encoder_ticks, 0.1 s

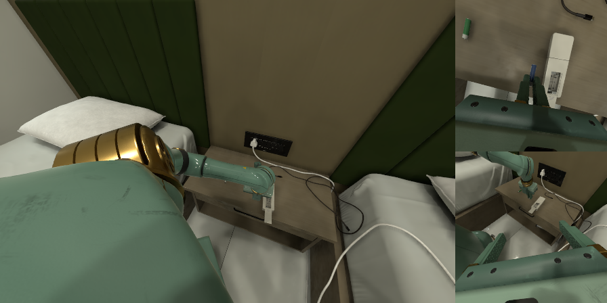R joints 33 39 -23 135 -126 78 -73, 453 -73 288, 13 85 -52, 97 1 26, 110. L joints 32 46 -34 108 56 -103 -60, 505 351 65, 20 23 -95, 77 -64 0, 9. Torso joints 73. Camera 240 75 680, 29 66 -69, 91 -41 0
2422,2497,1790,3578,620,2941,1222,110,2412,2577,1665,3282,2687,880,1362,9,73

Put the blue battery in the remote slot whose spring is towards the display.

2422,2497,1791,3578,621,2941,1222,110,2471,2497,1646,3253,2747,786,1420,0,73
